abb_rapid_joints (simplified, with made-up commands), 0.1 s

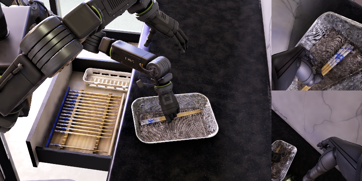R joints 147 16 -121 96 -73 71 -101, 508 -34 659, -1 0 -100, 98 -17 -1, 81, tips 13 -10 103, 18 89 104, 3 90 105, -11 90 102, -24 88 86. L joints 43 24 -52 79 -121 64 135, 557 81 221, 14 16 -98, -22 97 12, 5, tips 15 -27 90, 15 -52 91, 6 -36 62, -9 -34 55, -18 -33 50. Torso joints 787. Base. Camera 371 -892 1362, 5 70 -71, 100 -6 1
T_ROB_R: MoveAbsJ [147.5,16.3,-120.5,95.8,-72.6,70.8,-101.5], v10, fine, tool0;
T_ROB_R: g_MoveTo 80.6;
T_ROB_R: Set_thumb [12.5,-10.4,103.3];
T_ROB_R: Set_index [17.7,89.0,104.3];
T_ROB_R: Set_middle [3.3,89.6,105.3];
T_ROB_R: Set_ring [-10.5,89.9,102.2];
T_ROB_R: Set_little [-23.7,87.8,85.8];
T_ROB_L: MoveAbsJ [42.9,24.5,-51.8,79.5,-120.9,64.4,135.3], v10, fine, tool0;
T_ROB_L: g_MoveTo 4.6;
T_ROB_L: Set_thumb [14.9,-26.7,90.0];
T_ROB_L: Set_index [14.9,-51.6,91.3];
T_ROB_L: Set_middle [5.6,-36.2,62.0];
T_ROB_L: Set_ring [-8.6,-33.6,55.4];
T_ROB_L: Set_little [-17.8,-33.1,50.1];
Set_torso [787.0];
Set_base [0.0,0.0,0.0];

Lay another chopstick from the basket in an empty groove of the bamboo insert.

T_ROB_L: MoveAbsJ [42.6,22.2,-52.3,76.0,-120.8,62.0,132.7], v150, fine, tool0;
T_ROB_L: g_MoveTo 17.6;
T_ROB_L: Set_thumb [13.9,-17.1,90.9];
T_ROB_L: Set_index [13.9,-61.8,91.3];
T_ROB_L: Set_middle [5.6,-36.3,62.2];
T_ROB_L: Set_ring [-8.6,-33.5,55.4];
T_ROB_L: Set_little [-18.3,-33.1,49.6];
